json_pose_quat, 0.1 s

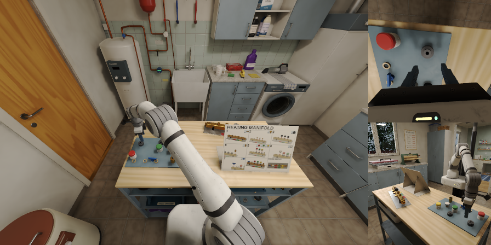R 593 449 89, 0 0 -100, 99 16 0, 55. Base. Head 0 42. Camera 7 151 753, 74 0 -67, 0 -100 0
{"arm": {"position": [0.593, 0.449, 0.089], "rotation": [0.002, 0.647, 0.763, -0.002], "gripper": 0.055}, "base": [0.000, 0.000, 0.000], "head": [0.001, 0.734]}

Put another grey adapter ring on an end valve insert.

{"arm": {"position": [0.588, 0.474, 0.078], "rotation": [-0.001, 0.578, 0.816, 0.002]}}
